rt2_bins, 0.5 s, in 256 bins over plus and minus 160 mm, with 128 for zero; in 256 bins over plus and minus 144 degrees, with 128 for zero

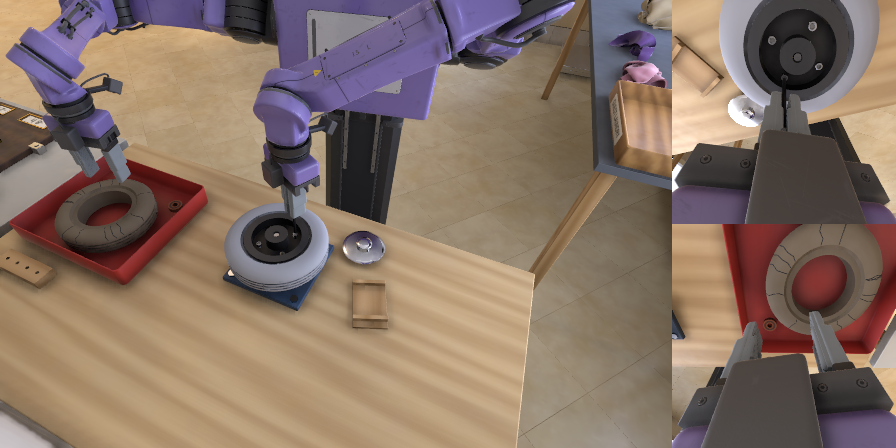R 430 -420 171, 0 0 -100, 0 -100 0, 56. L 423 -50 152, 0 0 -100, -64 -76 0, 8. Base. Camera 888 120 637, -67 -13 -73, -21 98 2

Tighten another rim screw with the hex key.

0 128 128 128 128 128 128 102 128 124 128 128 128 184 255 128 128 128
